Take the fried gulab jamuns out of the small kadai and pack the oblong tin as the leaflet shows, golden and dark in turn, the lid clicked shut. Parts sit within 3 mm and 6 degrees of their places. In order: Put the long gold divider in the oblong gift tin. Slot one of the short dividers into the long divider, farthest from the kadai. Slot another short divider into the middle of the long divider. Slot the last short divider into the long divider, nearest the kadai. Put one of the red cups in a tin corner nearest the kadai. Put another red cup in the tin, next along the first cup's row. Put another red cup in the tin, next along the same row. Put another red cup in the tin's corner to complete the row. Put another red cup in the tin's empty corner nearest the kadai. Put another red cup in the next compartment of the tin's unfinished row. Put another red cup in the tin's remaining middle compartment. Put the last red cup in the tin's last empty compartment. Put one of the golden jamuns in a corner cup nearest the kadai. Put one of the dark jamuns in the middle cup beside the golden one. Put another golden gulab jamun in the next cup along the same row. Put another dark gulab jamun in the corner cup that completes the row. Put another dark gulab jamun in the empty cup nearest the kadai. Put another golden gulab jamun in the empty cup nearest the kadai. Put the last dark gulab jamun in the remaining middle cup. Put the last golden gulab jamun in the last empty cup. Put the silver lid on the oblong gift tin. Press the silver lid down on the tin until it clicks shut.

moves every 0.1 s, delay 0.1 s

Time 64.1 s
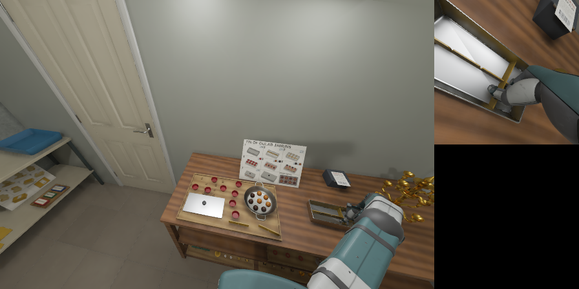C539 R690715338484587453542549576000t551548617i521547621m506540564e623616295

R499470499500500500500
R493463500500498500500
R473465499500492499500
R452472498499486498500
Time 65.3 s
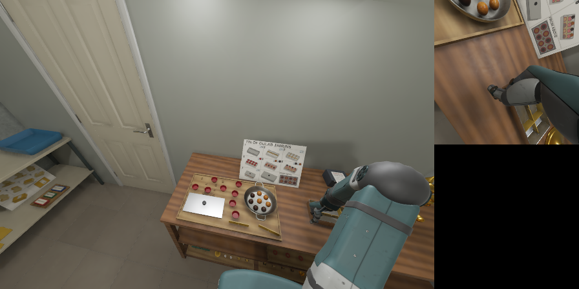C539 R633697334524586455492548588000t551548617i521547621m506540564e596565296

R426501496499472497500
R428501496499472497500
R434504496500473497500
R442507497500476498500
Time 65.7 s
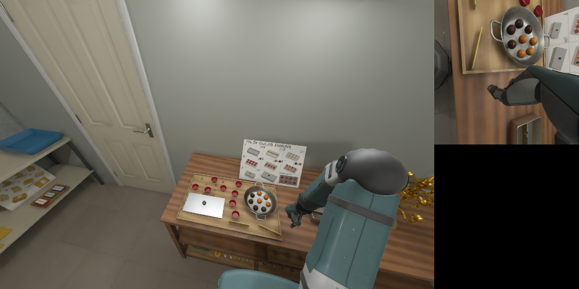C539 R604697332544584469460549577000t551548617i521547621m506540564e581558297

R453509498500480498500
R465510499500485499500
R479507500500491499500
hold
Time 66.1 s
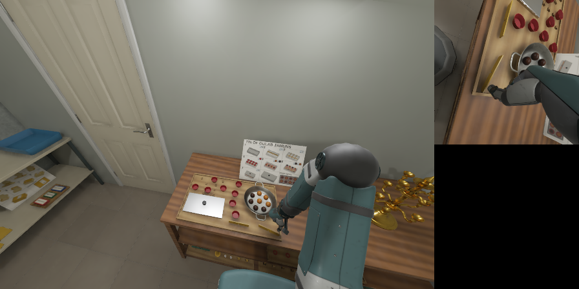C539 R588701331553583482443551564000t551548617i521547621m506540564e571557301

hold
hold
hold
hold
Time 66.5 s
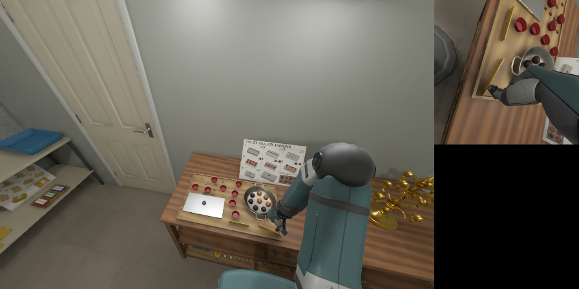C539 R587701331554583483442551564000t551548617i521547621m506540564e570557302

hold
R499500501
hold
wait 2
R497511497
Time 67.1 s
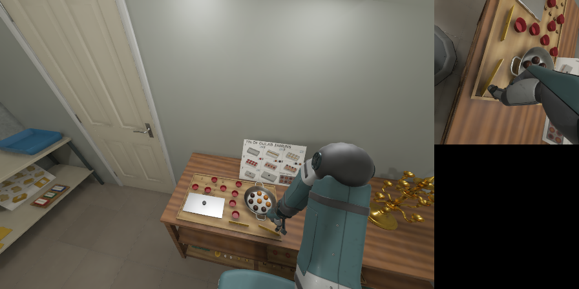C539 R586701332554583483442551564000t551548617i521547621m506540564e570557302

R493522495500501501500
R494526496
R497524498500500500500
R498520498
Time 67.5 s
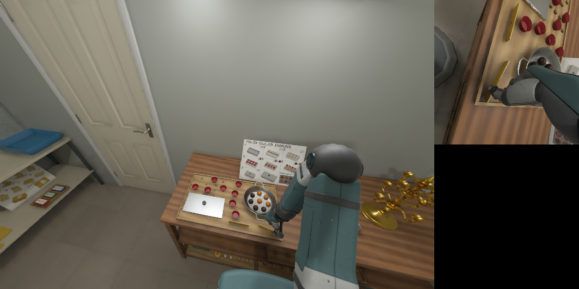C539 R584708330553583483442550564000t551548617i521547621m506540564e571563307

R498515498
R498508499
hold
hold
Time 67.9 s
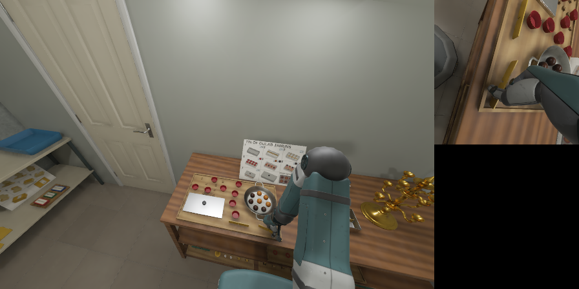C539 R584715330553583483442550564000t551547617i521547621m506540564e572568312

Rt500501499
Rt488508499
Rt479510499
Rt481512497
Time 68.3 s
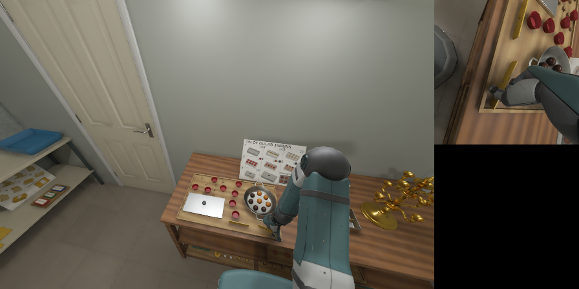C539 R584715330553583483442550564000t545551617i521547621m506540564e572568312

Rt490504500
Rt493502500
Rt495501500
Rt495499501
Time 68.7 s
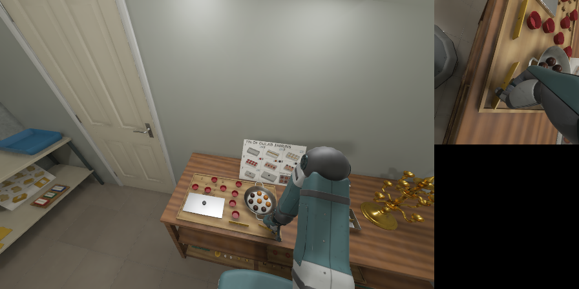C539 R584715330553583483442550564000t536554617i520548621m506540564e572568312

Rt495498502i500498500
Rt495497502
Rt495497503i501498499
hold
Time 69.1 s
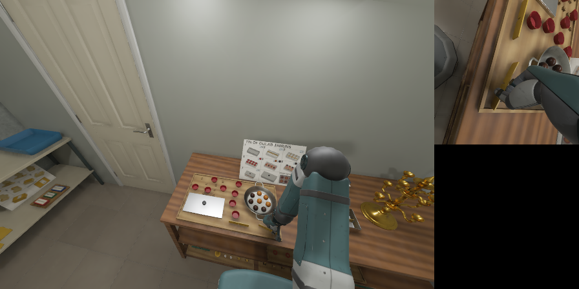C539 R584715330553583483442550564000t536552618i520547622m506540564e572568312

hold
hold
R500499500
R500497500
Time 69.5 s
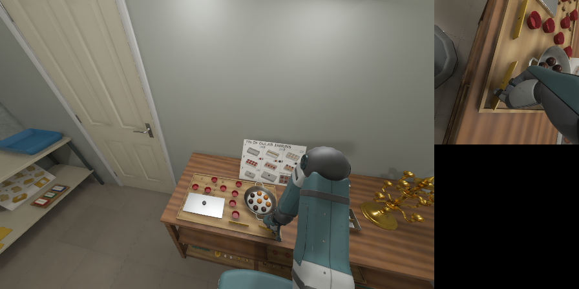C539 R584715330553583483442550564000t537551619i521547621m506540564e572568312

R500492500
R500484500
R501474500
R504466500500502500500
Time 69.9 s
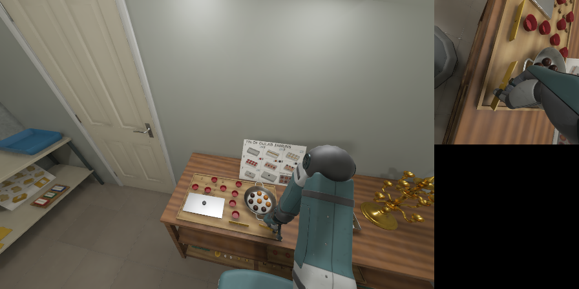C539 R584710330553583483442550564000t537551619i521547621m506540564e571565309

R517462502499508501500
R532463505498515502500
R549476509498523504500
R562490511498529504500
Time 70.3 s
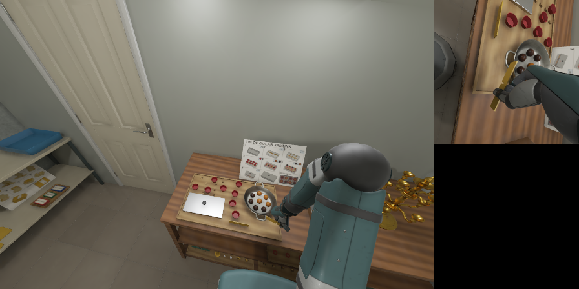C539 R592695331548584474451550572000t537551619i521547621m506540564e571554298

R570498511498531505500
R571500510498530505500
R570500509498528504500
R570500509499527504500
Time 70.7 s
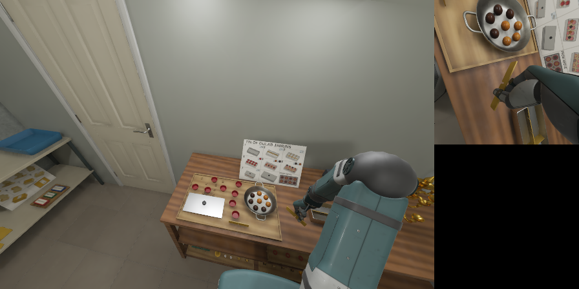C539 R619694335526585455483550585000t537551619i521547621m506540564e585559296

R570501509499526504500
R570501508499525503500
R569501508499524503500
R566503508499522503500
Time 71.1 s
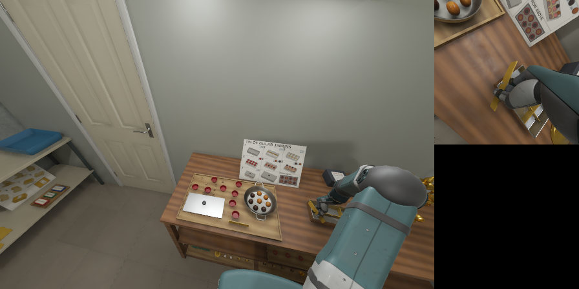C539 R647693339502585447512552585000t537551619i521547621m506540564e600570297

R558510507499519503500
R548516506500516502500
R536519504500512501500
R526517503500508500500
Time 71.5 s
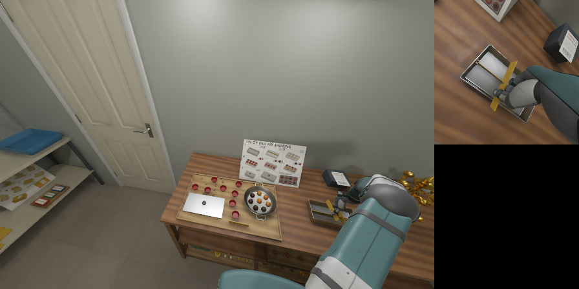C539 R669698342484584448532555578000t537551619i521547621m506540564e613588298

R515511502500504500500
hold
hold
hold
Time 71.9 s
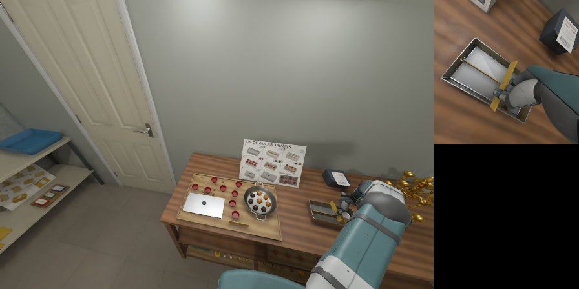C539 R675701342480583449535555576000t537551619i521547621m506540564e617598298

R501505501501503499500
R502511501502506498500
R501514500
R500515499
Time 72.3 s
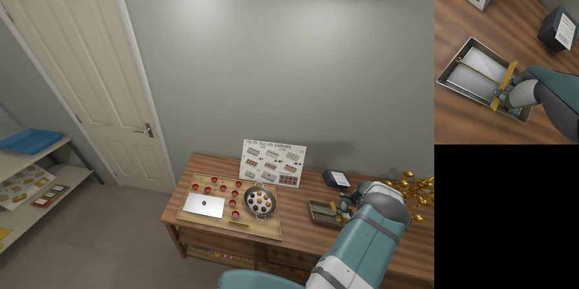C539 R675704343479585451540553575000t537551619i521546621m506540564e618599298

R500516500
R500516500
R500515500
R500515500
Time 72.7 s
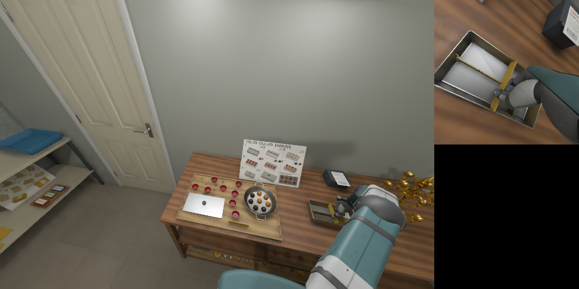C539 R675711343479585451540553575000t537551619i521546621m506540564e618603299

R500514500
R501511500
R501506500
Rt487504499i499502501
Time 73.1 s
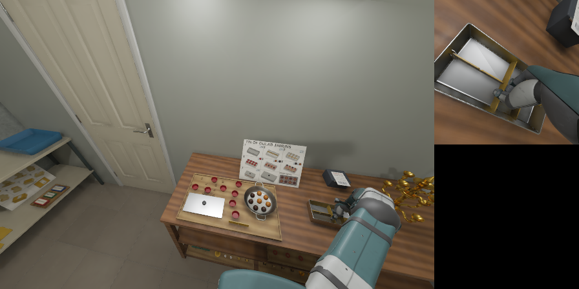C539 R676715343479585451540553575000t537550619i521545620m506540564e619608299

R500503499t487507497i499504502
Rt488507496i499506502
Rt496500500i498508502
Rt502495502i499509502
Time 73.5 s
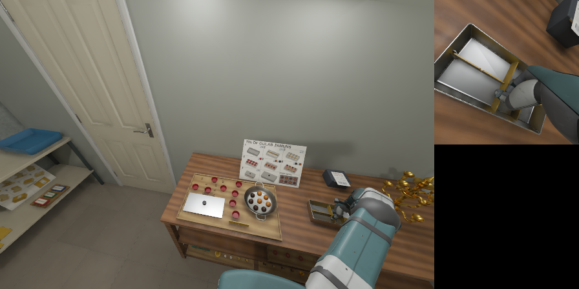C539 R676715343480585451540552575000t534551618i520546621m506540564e620608299

Rt502491504i500510502
Rt503490505i503511503
Rt503491504i503512504
Rt505496502i503511505
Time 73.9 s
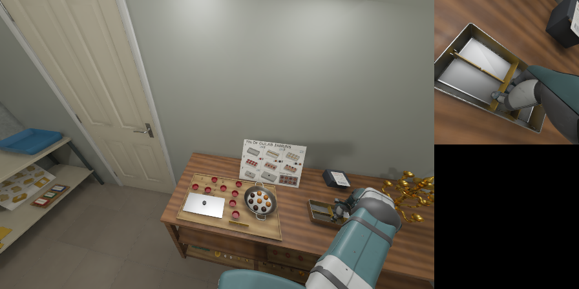C539 R676715343480585452541552575000t537542622i520547620m506540564e620607300

Rt510503497i504508505
Rt511506495i502506504
Rt511506494i501505503
R498504500499500501500t510504494i499503501
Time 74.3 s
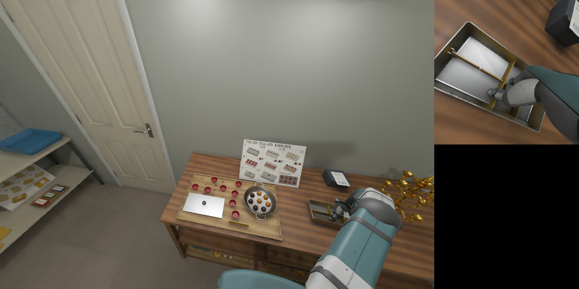C539 R676715343480585452541552575000t548544620i522549623m506540564e619607299

Rt507502496i498502500
Ri498502499
Ri498503499
Ri499504500
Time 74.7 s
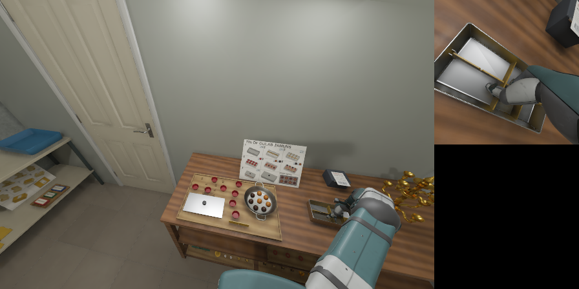C539 R676716343480585452541552575000t557547615i520546620m506540564e619608299

R501502498i500507502
Ri502510504
Rt500501499i503511505
R501503499t500502499i503509505
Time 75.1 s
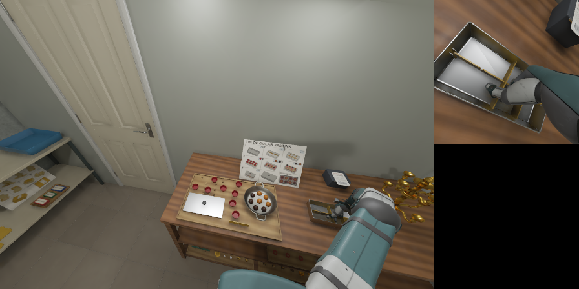C539 R676715343480585452541552575000t557547615i520546620m506540564e619607299

Ri503506504
R499504501
Ri501504502
Ri499503501
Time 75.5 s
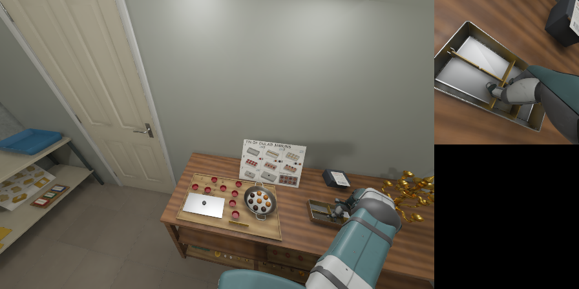C539 R676716343480585452541552575000t557548614i522548622m506540564e619608299

Ri498503500
Ri498503499
hold
R500502499i499506501
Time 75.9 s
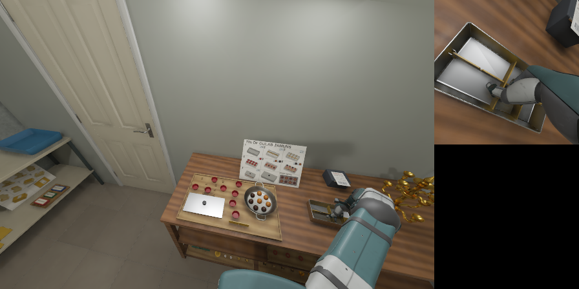C539 R676716343480585452541552575000t557549614i520545619m506540564e620608299

Ri501509504
Ri503512505
R501503499i503511505
Ri504510505
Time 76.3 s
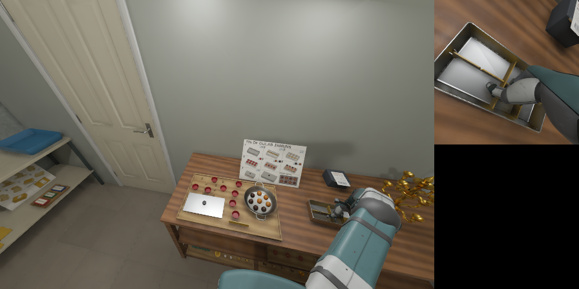C539 R676715343480585452541552575000t557549614i521547621m506540564e619607299

Ri503508504
R499503501
Ri500504502
Ri498502500
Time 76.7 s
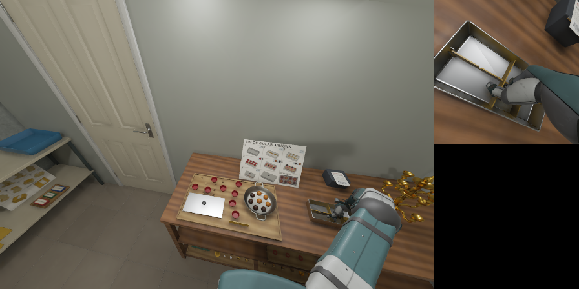C539 R676715343480585452541552575000t557549614i522550623m506540564e619608299

Ri498500499
Ri498499498
Ri499500498
R501502498
Ri501504501
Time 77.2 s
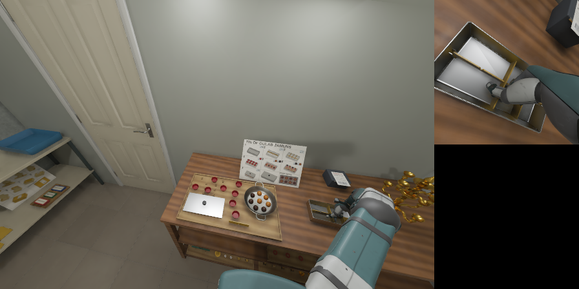C539 R675716343480585452541552575000t557549614i520545619m506540564e619608299

Ri502508504
R500502499i502507504
Ri503506504
R498502501
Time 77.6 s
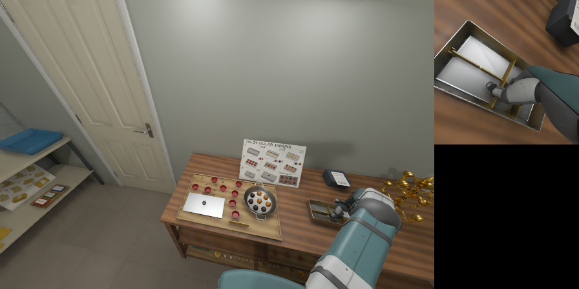C539 R676716343480585452541552575000t557549614i521547620m506540564e619608299

Ri502504503
Ri500504502
R500502500i499504502
R501502500i498502500
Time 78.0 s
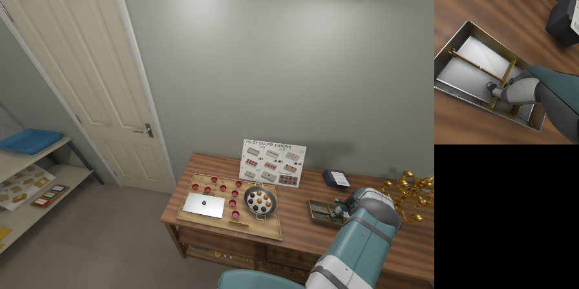C539 R676716343479585452541552575000t557549614i522548622m506540564e619608299

R502497499
R503488499i498502499
R502475498i499501499
R497464498t497499502i501499499
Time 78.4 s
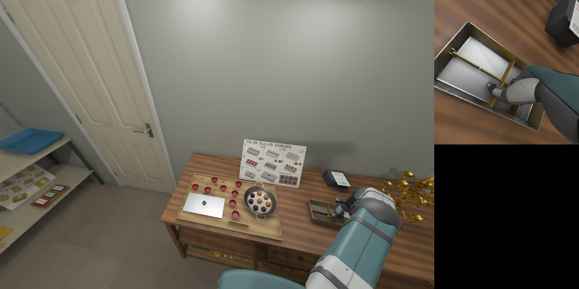C539 R676714342479585451541553575000t557549614i520549622m506540564e619607299

R482462499500497500500t495499502i501498500
R461468500500491499500t495499502
R443479501501486498500
R433490500501483498500t498500501
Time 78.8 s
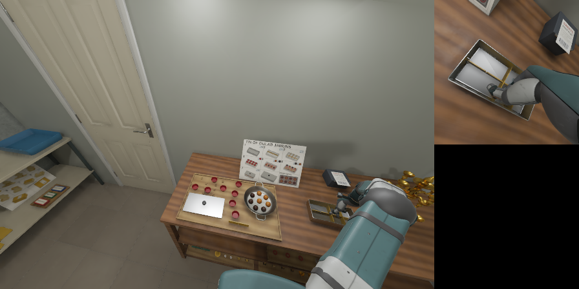C539 R668700342483585451537552577000t552548616i520548621m506540564e614589298

R428498500500481498500
R427500500500480498500
R428500500500480498500
R427500500501479498500t500499500
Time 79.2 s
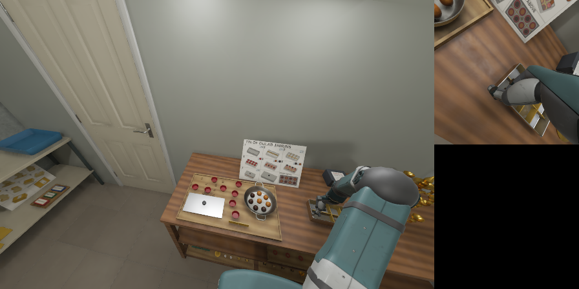C539 R640697342500586450517550585000t550548617i520547621m506540564e599572299

R427500500501478498500
R427500500501477498500
R427501500501475498500
R427501500501474498500
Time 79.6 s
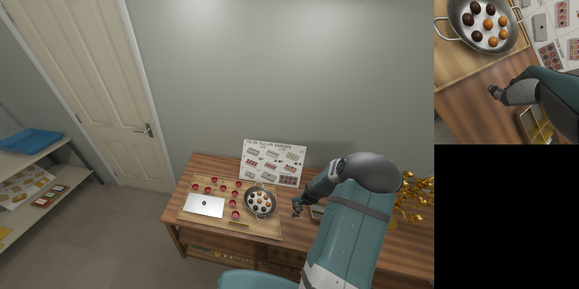C539 R611697341519587454490548587000t550547617i520547621m506540564e584562301

R426500499501473498500
R426500499501473498500
R426501499502472498500
R426501499502471498500
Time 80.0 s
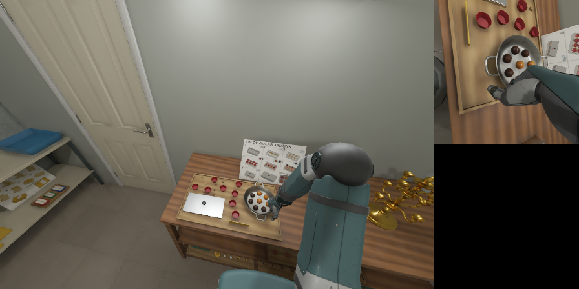C539 R582697341538587467459547578000t550547617i520547621m506540564e568557302

R431503498502473498500
R437506499502475499500
R448509499502480499500
R458510499501484499500
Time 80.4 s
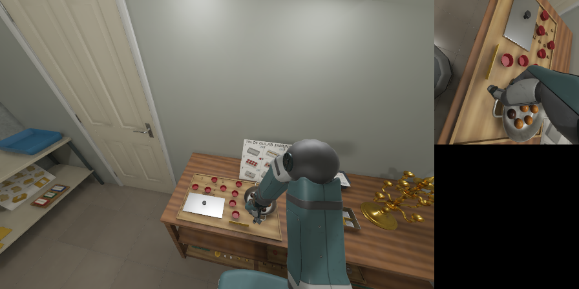C539 R555698341550586487433547558000t550547617i520547621m506540564e552556303

R472508499501490500500
R486504500
R495501500500499500500
hold
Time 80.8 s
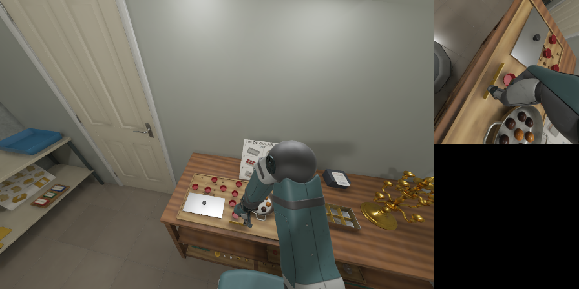C539 R544701340551586497425547547000t550547617i520547621m506540564e544558305

hold
R499507501
R500518502
R500525502
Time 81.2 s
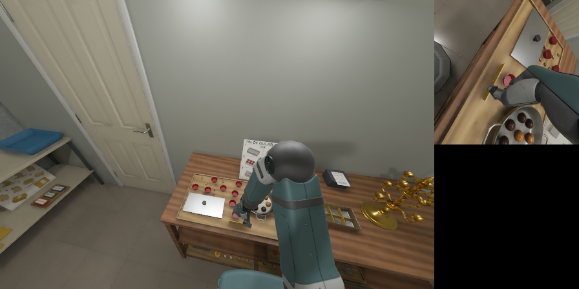C539 R543702341551586497425547547000t550547617i520547621m506540564e544559306

R500526501
R500521499
R499516498
R499510497
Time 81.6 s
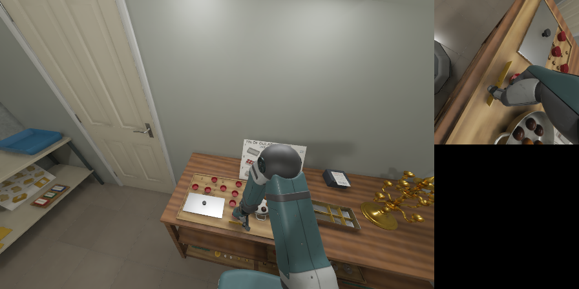C539 R544712341552586496425547547000t550547617i520547621m506540564e543567313

R499505498
hold
hold
Rt497501501
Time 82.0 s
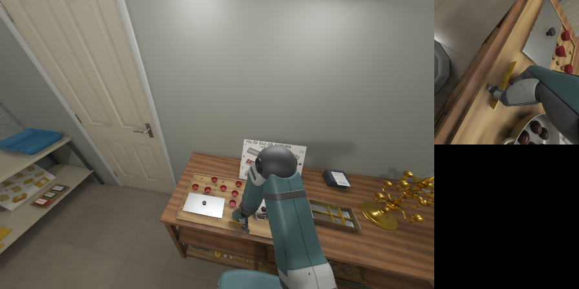C539 R543715340551586497425547547000t550547617i520547621m506540564e542569315

Rt483506501
hold
Rt485505500
Rt491503500
